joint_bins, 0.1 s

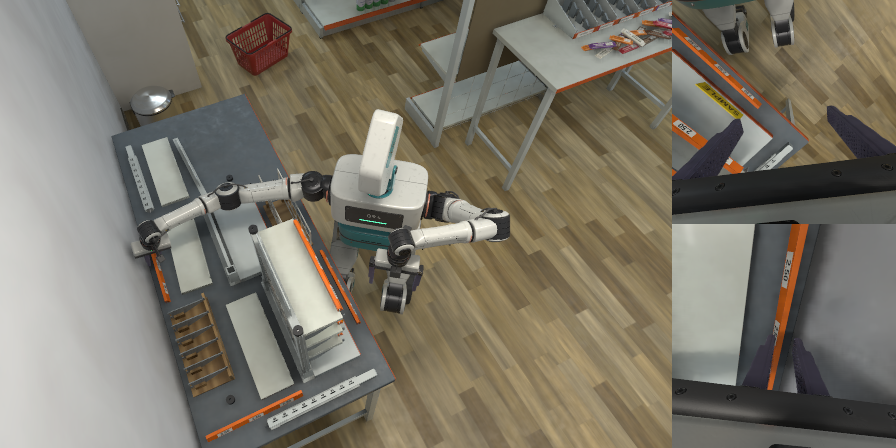R joints 79 75 -62 37 -119 89 -78, 358 -812 77, -3 -28 -96, 62 -76 20, 27. L joints 139 27 -104 96 -47 96 -115, 378 101 296, 0 0 -100, 0 100 0, 128. Torso joints 194. Base. Camera 1082 70 1709, -53 -12 -84, -20 98 -1

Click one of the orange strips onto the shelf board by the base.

124 130 128 128 130 125 130 54 128 128 128 128 128 128 128 255 128 128 128 128
